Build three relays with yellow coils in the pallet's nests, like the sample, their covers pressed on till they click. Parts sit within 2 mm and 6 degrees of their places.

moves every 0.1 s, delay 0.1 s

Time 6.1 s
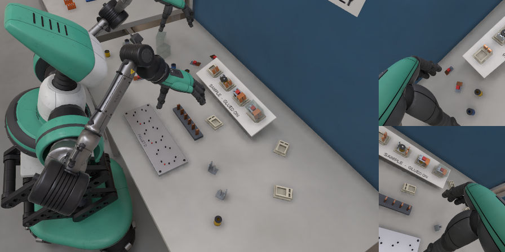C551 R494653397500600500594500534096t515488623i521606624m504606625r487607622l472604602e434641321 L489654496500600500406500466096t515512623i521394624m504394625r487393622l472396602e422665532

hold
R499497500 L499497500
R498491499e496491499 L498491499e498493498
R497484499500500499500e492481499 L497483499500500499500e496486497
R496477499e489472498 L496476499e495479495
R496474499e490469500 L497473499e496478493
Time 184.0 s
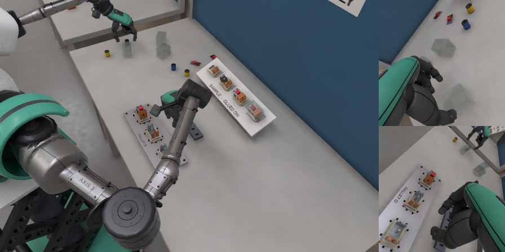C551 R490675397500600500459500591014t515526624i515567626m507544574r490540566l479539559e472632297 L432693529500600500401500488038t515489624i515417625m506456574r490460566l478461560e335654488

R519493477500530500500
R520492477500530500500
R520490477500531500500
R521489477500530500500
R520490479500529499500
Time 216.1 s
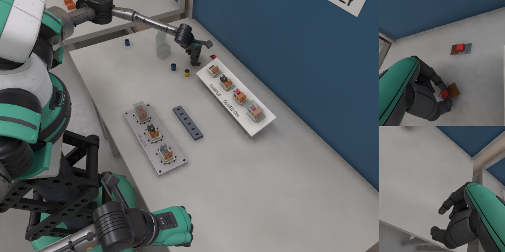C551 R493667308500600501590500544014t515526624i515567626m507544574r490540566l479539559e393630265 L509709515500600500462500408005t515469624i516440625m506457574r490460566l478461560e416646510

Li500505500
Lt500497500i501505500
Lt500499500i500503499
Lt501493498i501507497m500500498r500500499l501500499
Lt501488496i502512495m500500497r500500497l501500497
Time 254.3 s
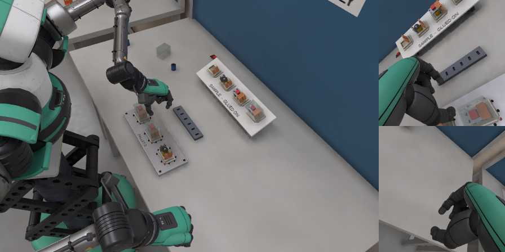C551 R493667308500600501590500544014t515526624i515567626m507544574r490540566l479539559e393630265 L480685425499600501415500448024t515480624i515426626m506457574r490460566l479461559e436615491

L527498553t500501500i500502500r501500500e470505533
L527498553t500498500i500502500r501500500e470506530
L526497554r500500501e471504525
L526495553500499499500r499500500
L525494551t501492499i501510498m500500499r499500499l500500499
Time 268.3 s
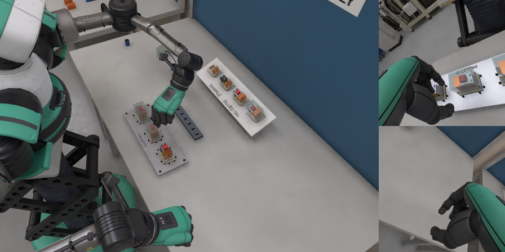C551 R493667308500600501590500544014t515526624i515567626m507544574r490540566l479539559e393630265 L480687414500600497563502578029t515484625i515422626m506457574r490460566l479461559e440636490

L494501560501477501500e458499547
L494502559501477501500i500498500e456499541
L494502558500477501500e455499535
L496501559500477501500e454499530
L497500559501477500500
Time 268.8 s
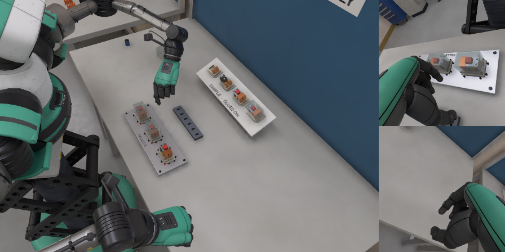C551 R493667308500600501590500544014t515526624i515567626m507544574r490540566l479539559e393630265 L477688447500600498522502597038t515490624i515417626m506457574r490460566l479461559e417636511

L498501559501478500500
L497501559501478501500
L497498559501477501500
L496498558501477500500
L494499557501477500500
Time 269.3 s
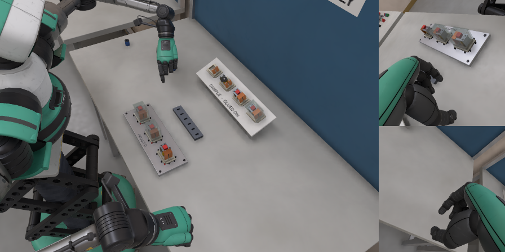C551 R493667308500600501590500544014t515526624i515567626m507544574r490540566l479539559e393630265 L476688474500600499487501599038t515490624i515417626m506457574r490460566l479461559e396636519

L494501556501477500500
L497500556501477500500
L498500558501477500500
L497501560500477500500
L495501561500477500500
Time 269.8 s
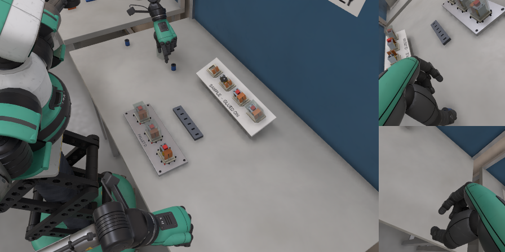C551 R493667308500600501590500544014t515526624i515567626m507544574r490540566l479539559e393630265 L474688503500600499448501586038t515490624i515417626m506457574r490460566l479461559e382635520

L494500559501477500500
L495502552501480500500
L496508541501484500500
L497513526501490500500
L499514513501495500500
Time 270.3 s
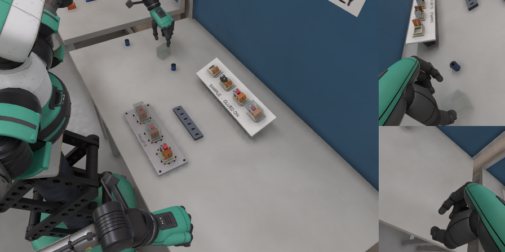C551 R493667308500600501590500544014t515526624i515567626m507544574r490540566l479539559e393630265 L472691527500600499424500565038t515490624i515417626m506457574r490460566l479461559e377635520

L500510503
L501505500
L500501499
hold
hold
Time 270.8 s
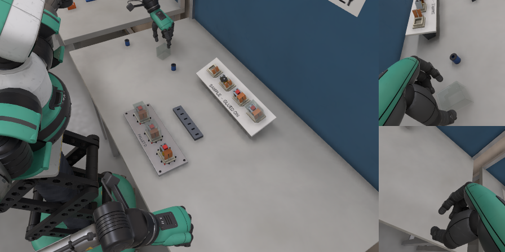C551 R493667308500600501590500544014t515526624i515567626m507544574r490540566l479539559e393630265 L472694528500600500424500565038t515490624i515417626m506457574r490460566l479461559e377636520

L501505500
L502510501
L501512501
L500512501
L500512501
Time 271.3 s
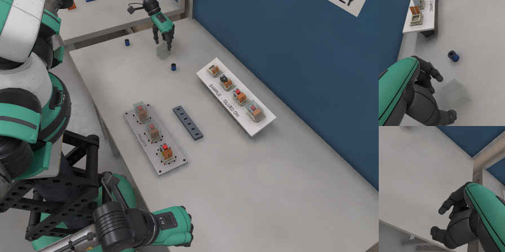C551 R493667308500600501590500544014t515526624i515567626m507544574r490540566l479539559e393630265 L472698528500600500424500565038t515490624i515417626m506457574r490460566l479461559e378636520

L500510500
L500506500
L500503500
hold
Lt500497500i500502500
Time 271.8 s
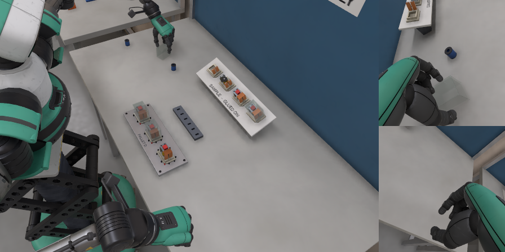C551 R493667308500600501590500544014t515526624i515567626m507544574r490540566l479539559e393630265 L472701528500600500424500565038t515490624i515417626m506457574r490460566l479461559e379637520

Lt500495500i500505500
L500499500t500495500
Lt500496500i500505500
Lt500496500i500505500
Li500505500
Lt500496500i500506500
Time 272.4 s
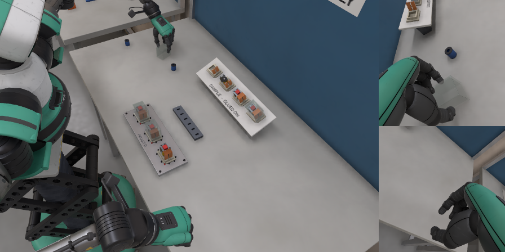C551 R493667308500600501590500544014t515526624i515567626m507544574r490540566l479539559e393630265 L472701528500600500424500565027t515483624i515424626m506457574r490460566l479461559e379637520

Lt500496500i500506500
Lt500496500i500506500
Lt500496499i500505499
Lt501485497i501515496m500500498r500500498l500500498
Lt502475493i503525492m500500497r500500497l501500497
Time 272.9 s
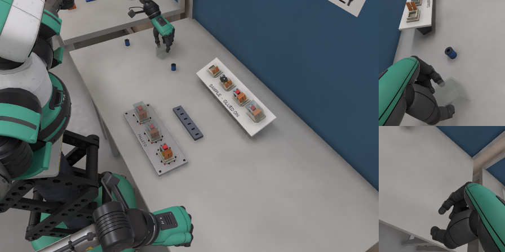C551 R493667308500600501590500544014t515526624i515567626m507544574r490540566l479539559e393630265 L472701528500600500424500565022t515480624i515430625m506457574r490460566l478461559e379637520

Lt503471491i504527490m500500497
Lt503470491i505528490m500500497r500500497l501499497
L499500499t502471492i505529490m500500497r500500497
Lm500500497l500500498
L500499500m500500497r500500497l500500498
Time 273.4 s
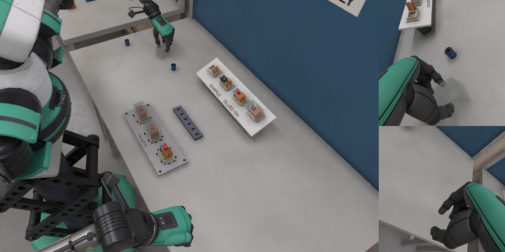C551 R493667308500600501590500544014t515526624i515567626m507544574r490540566l479539559e393630265 L472701528500600500424500565020t514479624i516430625m506457569r490460561l479460555e379637520

L501494501
L501488501m500500497r500499497l500499498
L500484500
L499482499
L499488499t504471491m500499498r499499499l500499499
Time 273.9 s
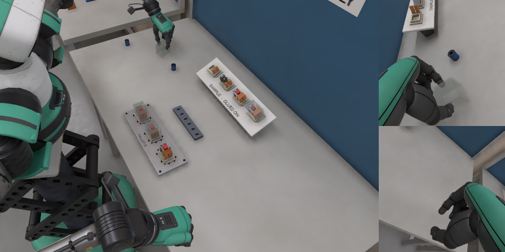C551 R493667308500600501590500544014t515526624i515567626m507544574r490540566l479539559e393630265 L472695528500600500424500565020t514479624i516430625m506457565r490459557l479459552e378636520

L500494500
hold
Lm500499499r500499499
hold
hold
L501495484500496500500
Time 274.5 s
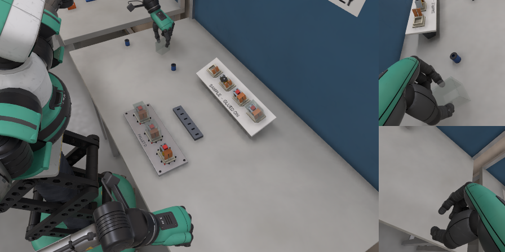C551 R493667308500600501590500544014t515526624i515567626m507544574r490540566l479539559e393630265 L472694528500600500424500565021t515479624i515430625m506455563r490458556l478459551e378636520

L502490468500492500500
L503487454500489500500
L504488447500487500500
L504490441500486500500
L504491439500485500500
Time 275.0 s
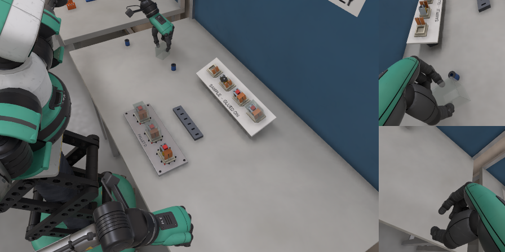C551 R493667308500600501590500544014t515526624i515567626m507544574r490540566l479539559e393630265 L474690509500600501414500551021t515479624i515430625m506455563r490458556l478459551e371634520

L503493439499485500500
L502493440499485499500
L503494440499485500500
L505493439500484500500
L506493440500484500500
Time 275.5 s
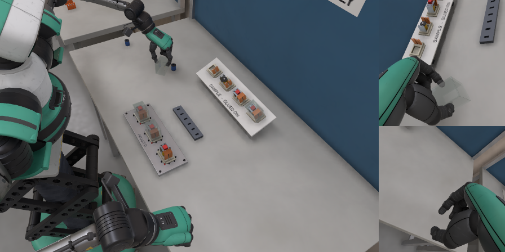C551 R492667308500600500590500544014t515526624i515567626m507544574r490540566l479539559e393630265 L476686475500600500403500525021t515479624i515430625m506455563r490458556l478459551e377635520

L506493441500484499500e546505498
L507493442499485500500e555504494
L508493443500485500500e562504489
L507494442500485500500e568505481
L505493441500485499500
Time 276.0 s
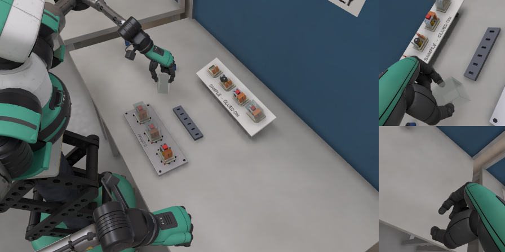C551 R493667308500600500590500544014t515526624i515567626m507544574r490540566l479539559e393630265 L479683449500600501400500501021t515479624i515430625m506455563r490458556l478459551e405638516

L503494441500485500500
L503493441500485500500
L504494439500485500500e565499447
L506495438500485500500e560497436
L506495436500485500500e552490432
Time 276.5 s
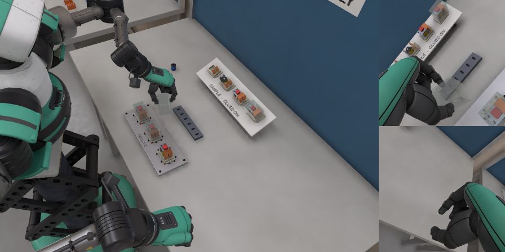C551 R493667308500600500590500544014t515526624i515567626m507544574r490540566l479539559e393630265 L481680419500600500403500475021t515479624i515430625m506455563r490458556l478459551e438639492

L504494436500485500500e542477429
L502495439500486499500e531467429
L501497446500487499500e520465434
L500505463500491500500e510475453
L501513482500495500500e504491475
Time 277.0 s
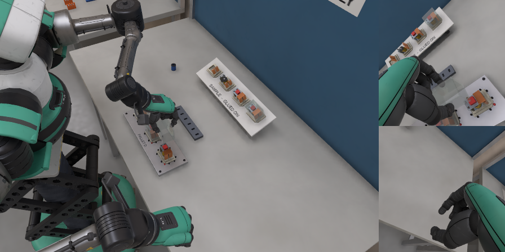C551 R493668308500600500590500544014t515526624i515567626m507544574r490540566l479539559e393630265 L483679389501600501412501452021t515479624i515430625m506455563r490458556l478459551e452625460

L501515496t502471491r500499499e501501493
L500512502e500503501
L500506502
L500502500499500500500
L500500499
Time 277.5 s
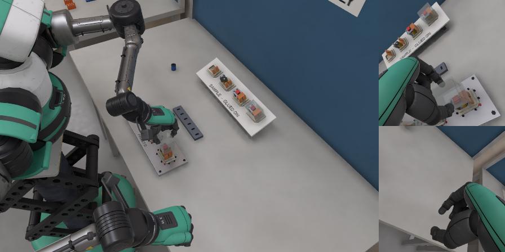C551 R493667308500600500590500544014t515526624i515567626m507544574r490540566l479539559e393630265 L484684387501600501414501449021t515479624i515430625m506455563r490457556l478459551e453626458

hold
hold
L499505500
L498511499501499500500
L498516499
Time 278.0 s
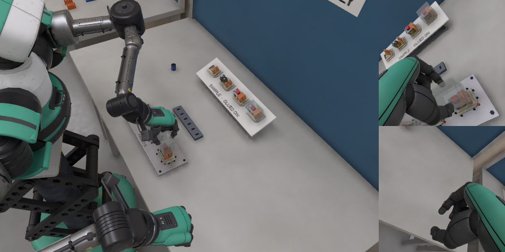C551 R493667308500600501590500544014t515526624i515567626m507544574r490540566l479539559e393630265 L483687387500600501414501449021t515479624i515430625m506455563r490457556l478459551e453627458

L499516500
L500516501
L499515501
L499510501
L499504500
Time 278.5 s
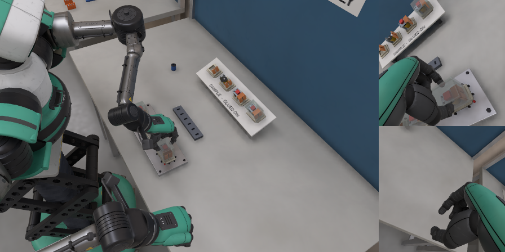C551 R493667308500600501590500544014t515526624i515567626m507544574r490540566l479539559e393630265 L483694387501600502414501448021t515479624i515430625m506455563r490457556l478459551e453631457

hold
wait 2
L501499500
L502500500
hold
hold
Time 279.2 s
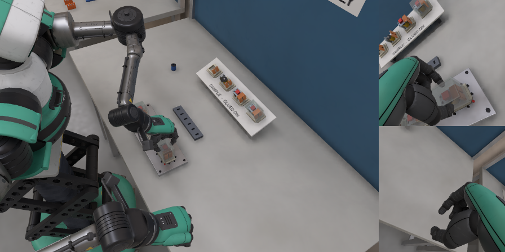C551 R493667308500600501590500544014t515526624i515567626m507544574r490540566l479539559e393630265 L483694387500600502414501449021t515479624i515430625m506455563r490457556l478459551e453631457

L500501501
L500502501
L500503501
L500505500
L500507500
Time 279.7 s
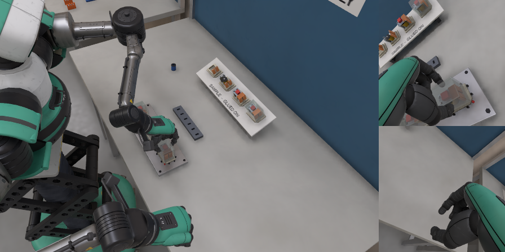C551 R493667308500600501590500544014t515526624i515567626m507544574r490540566l479539559e393630265 L484696387500600502414501449021t515479624i515430625m506455563r490457556l478459551e453632457

L501508500
L500508500
L500509500
L500509500
L500508500
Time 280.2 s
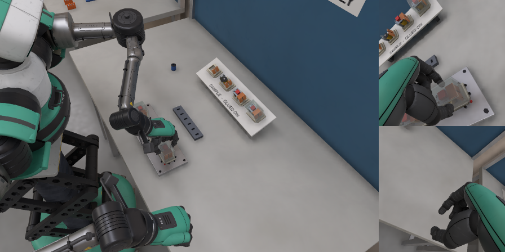C551 R492667308500600501590500544014t515526624i515567626m507544574r490540566l479539559e393630265 L484697387501600501414502448021t514479624i515430625m506455563r490457556l478459551e453633457

L500503500
L500498500e500495499
L499494500
L499492500
L499493500
hold
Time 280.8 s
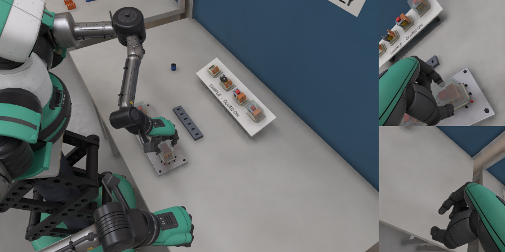C551 R493667308500600501590500544014t515526624i515567626m507544574r490540566l479539559e393630265 L484695387501600502414501449021t514479624i515430625m506455563r490457556l478459551e453631457

hold
hold
L501502501
L501504501
L500505501
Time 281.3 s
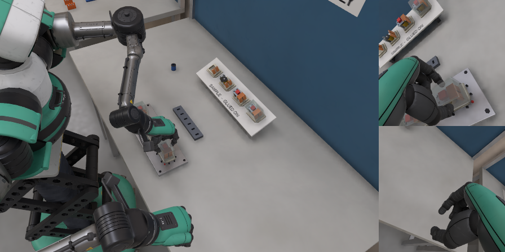C551 R493667308500600501590500544014t515526624i515567626m507544574r490540566l479539559e393630265 L484696387500600502414501448021t514479624i515430625m506455563r490457556l478459551e453632457

Lt502478494i503522493
L500501500t501492499i501508499
Lt500501500i500499500
Lt500501500i500499500
Lt500501500i500498500
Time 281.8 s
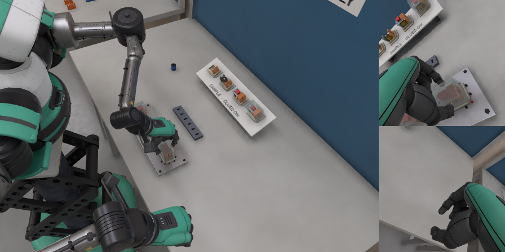C551 R493667308500600501590500544014t515526624i515567626m507544574r490540566l479539559e393630265 L484697387501600502414501449025t514481624i515428626m506455563r490457556l478459551e453632457

Lt500502500i500498500
Lt500505500i500495500m500501502r500501501l500501501
Lt501508500i500492500m500501506r500501502l500501504
Lt501505500m500502507r500502506l500501503
Lm500501507r500501504l501501506
Lm500500506r500502504
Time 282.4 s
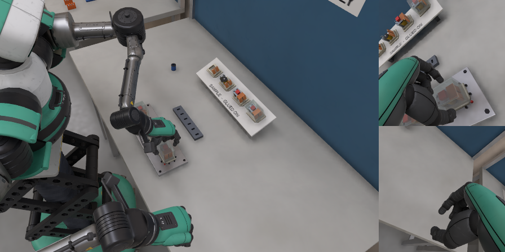C551 R493667308500600501590500544014t515526624i515567626m507544574r490540566l479539559e393630265 L484697387501600502414501449034t515488624i515420626m506457571r490459561l478460557e453632457

Lt500499500r500502503l501501504
Lr500501503
hold
L500498500r500499502
L500488500
L501476501
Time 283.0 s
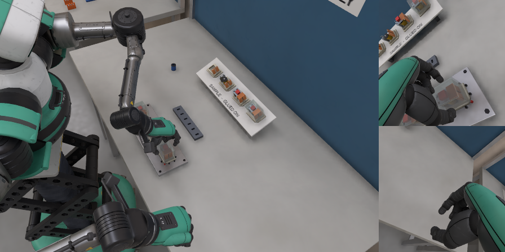C551 R493667308500600501590500544014t515526624i515567626m507544574r490540566l479539559e393630265 L484697387500600502414501449034t515487624i515419626m506457574r490460565l479461559e453631457

L500465504
L498461507r500500501e497479508
L493461514e493467514
L489463520e490465519
Re501502500 L486464525e484458523
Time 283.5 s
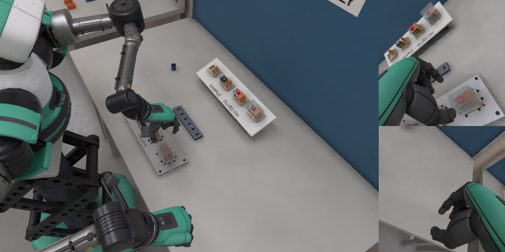C551 R493667308500600501590500544014t515526624i515567626m507544574r490540566l479539559e393630265 L482677392501600501414502449034t515487624i515419626m506456574r490460566l479461559e451619463

L484468527e480458525
L486470525e480465523
L488478520e485481520
L494488512e492492510
hold
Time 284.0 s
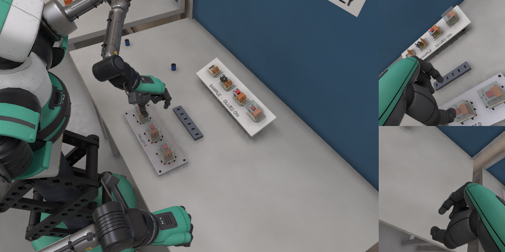C551 R492667308500600501590500544014t515526624i515567626m507544574r490540566l479539559e393631265 L475665403501600501414501449034t515487624i515419626m506456574r490460566l479461559e443605474

hold
hold
hold
L499499500
hold
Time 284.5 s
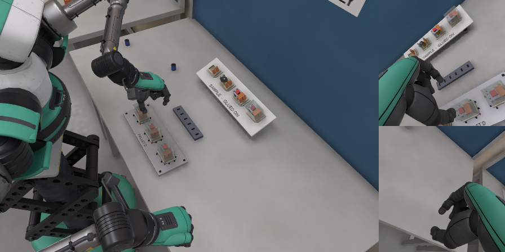C551 R493667308500600501590500544014t515526624i515567626m507544574r490540566l479539559e393631265 L476665403501600502414501449034t515487624i515419626m506456574r490460566l479461559e443605473

hold
hold
hold
hold
hold
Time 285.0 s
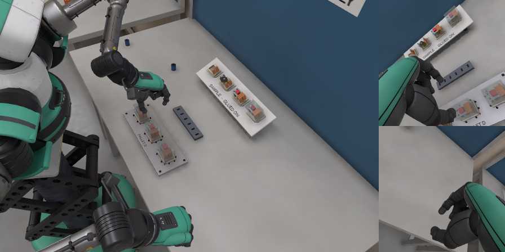C551 R493667308500600501590500544014t515526624i515567626m507544574r490540566l479539559e393631265 L475665403501600502414501449034t515487624i515419626m506456574r490460566l479461559e443605473

done
